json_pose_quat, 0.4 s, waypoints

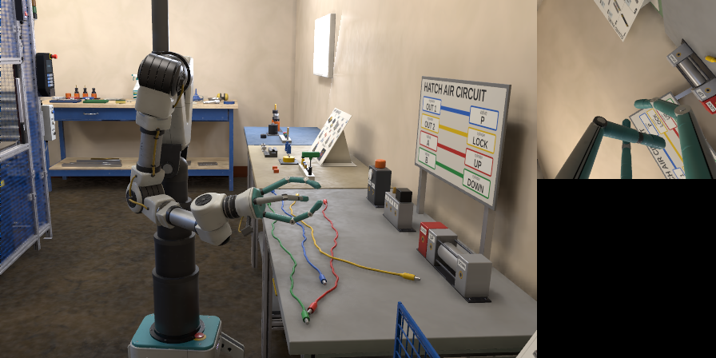R 460 -472 226, 94 -24 24, 32 89 -33, 52, tips 0 53 154, 19 11 199, -19 11 199. Base. Camera 402 -1666 545, -5 97 -23, 100 5 1
{"arm": {"position": [0.460, -0.472, 0.226], "rotation": [0.752, -0.030, 0.614, -0.235], "gripper": 0.052, "thumb": [0.000, 0.053, 0.154], "index": [0.019, 0.011, 0.199], "middle": [-0.019, 0.011, 0.199]}, "base": [0.000, 0.000, 0.000]}

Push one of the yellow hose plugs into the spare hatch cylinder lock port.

{"arm": {"position": [0.517, -0.491, 0.176], "rotation": [0.735, 0.187, 0.646, -0.087], "thumb": [0.000, 0.053, 0.155], "index": [0.020, 0.011, 0.200], "middle": [-0.020, 0.011, 0.200]}}
